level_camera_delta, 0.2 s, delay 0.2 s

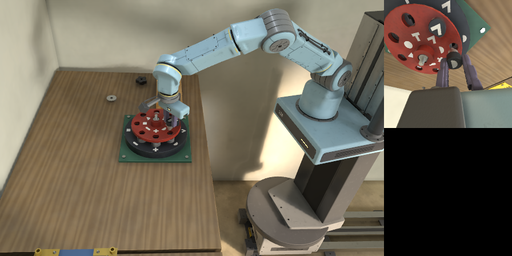R -30 754 917, 0 100 1, 75 0 -67, 24. Camera 880, 5 65 76, 100 -7 0

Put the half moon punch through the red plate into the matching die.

R500504500500500500476
